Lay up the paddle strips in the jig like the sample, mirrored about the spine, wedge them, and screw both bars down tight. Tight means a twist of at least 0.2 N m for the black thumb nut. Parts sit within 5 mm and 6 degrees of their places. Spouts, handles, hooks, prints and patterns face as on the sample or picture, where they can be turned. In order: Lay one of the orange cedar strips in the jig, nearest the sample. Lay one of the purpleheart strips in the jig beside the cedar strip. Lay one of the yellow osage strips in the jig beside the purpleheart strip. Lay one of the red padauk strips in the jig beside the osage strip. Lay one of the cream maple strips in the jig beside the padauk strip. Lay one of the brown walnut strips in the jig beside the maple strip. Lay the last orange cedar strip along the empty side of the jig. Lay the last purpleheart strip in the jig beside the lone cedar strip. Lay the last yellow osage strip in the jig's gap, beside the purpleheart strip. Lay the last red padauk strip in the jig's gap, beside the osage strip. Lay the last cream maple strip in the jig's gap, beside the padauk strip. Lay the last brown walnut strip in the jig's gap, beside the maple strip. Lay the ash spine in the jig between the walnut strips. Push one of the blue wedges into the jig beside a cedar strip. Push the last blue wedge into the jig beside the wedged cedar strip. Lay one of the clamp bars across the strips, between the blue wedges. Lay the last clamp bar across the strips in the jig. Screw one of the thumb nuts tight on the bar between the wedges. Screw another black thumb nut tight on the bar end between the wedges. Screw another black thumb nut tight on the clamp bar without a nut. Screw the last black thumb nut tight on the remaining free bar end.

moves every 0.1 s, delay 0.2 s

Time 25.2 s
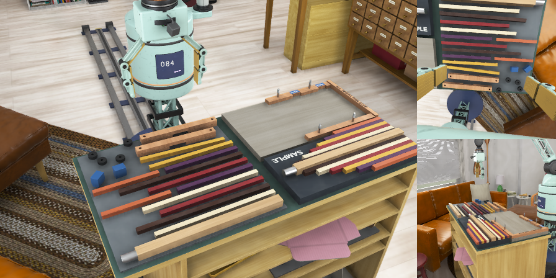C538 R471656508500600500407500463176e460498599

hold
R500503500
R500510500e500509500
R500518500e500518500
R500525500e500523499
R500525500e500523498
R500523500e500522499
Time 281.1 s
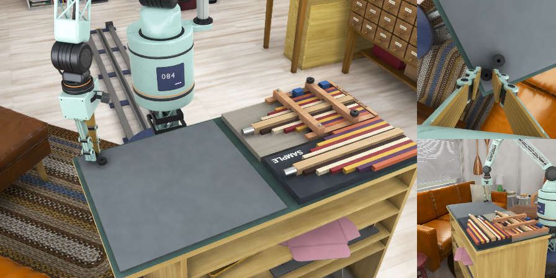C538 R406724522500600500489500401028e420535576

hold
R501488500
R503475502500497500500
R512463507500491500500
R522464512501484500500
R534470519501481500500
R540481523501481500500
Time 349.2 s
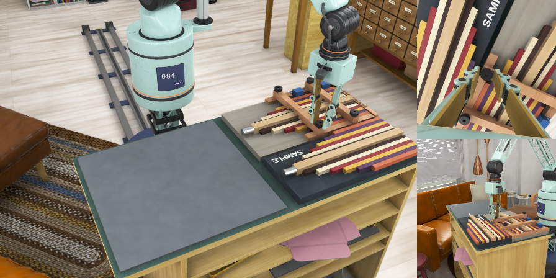C538 R595710547500600500426500568035e536540604

R500500500500460501500
R500500500500460501500
R500500500500459500500
R499500500500459500500
R500500500500460500500
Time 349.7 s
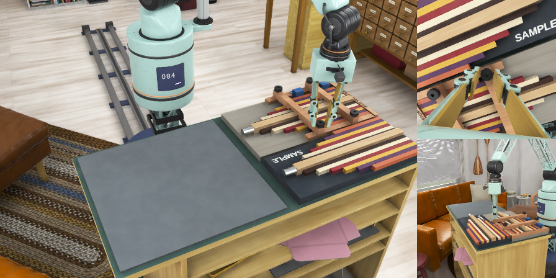C538 R595710547499600500400499498035e537540604

R500500500500460500500
R500500499500459500500
R500500500500459500500
R500500500500460500500
R500500500500460500500
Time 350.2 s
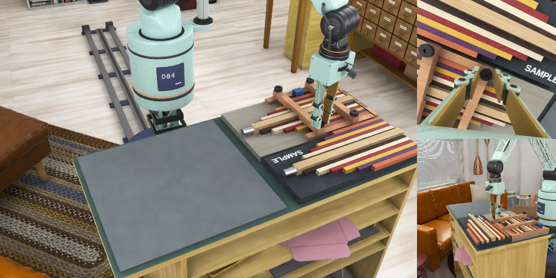C538 R595710547500600500430500429035e536540604

R500500500500460500482
R500500500500470500500
R500500500500485500500
R500500500500506500500
R500500500500527500500
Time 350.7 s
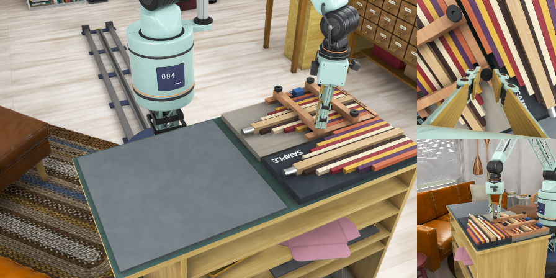C538 R595710547500600500487500401029e536540604

R500500500500539500500
R500500500500542500500
R500500500500541500500
R500500500500541500500
R500500500500540500500
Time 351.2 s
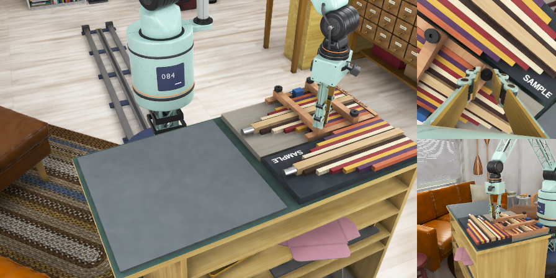C538 R595710547500600500436500423028e536540604

R500500500500541500500
R500500500500541500500
R500500500500541500500
R500500500500541500500
R500500500500542500500
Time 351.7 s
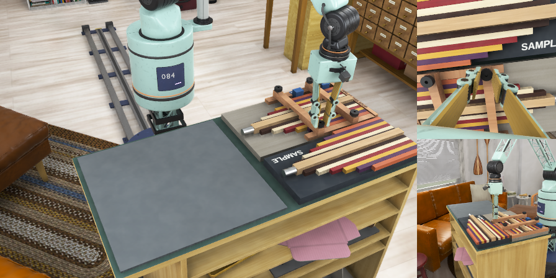C538 R595710547500600500401500488028e536540604

R500500500500541500500
R500500500500496500500
hold
hold
hold
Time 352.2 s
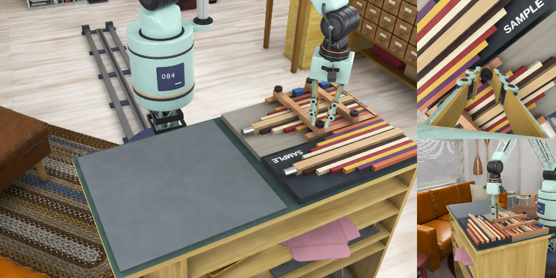C538 R595710547500600500404500528028e537540604

R500500500500499500500
R500500500500500500500
R500500500500509500500
R500500500500520500500
R500500500500519500500
R500500500500510500500
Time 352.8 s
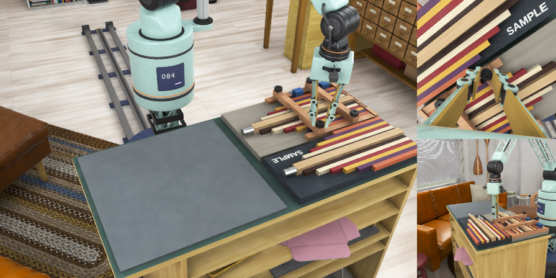C538 R595710547500600500405500531028e537540604

hold
hold
R500500500500502500512
hold
hold
hold
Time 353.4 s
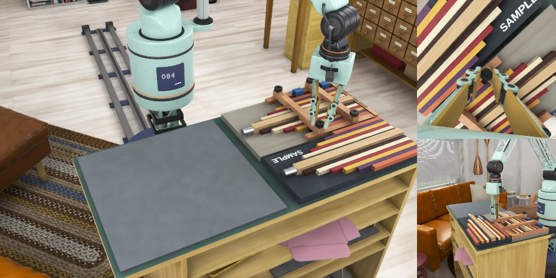C538 R595710547500600500410500543031e537540604

hold
hold
R500489500
R499476501
R495462505
R490456510
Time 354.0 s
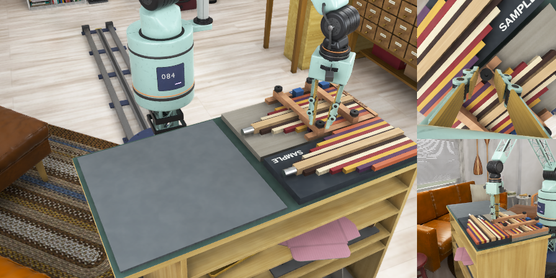C538 R595709547500600500410500544040e536539605

R483456517
R478462521
R479473519
R485482514
R492492508
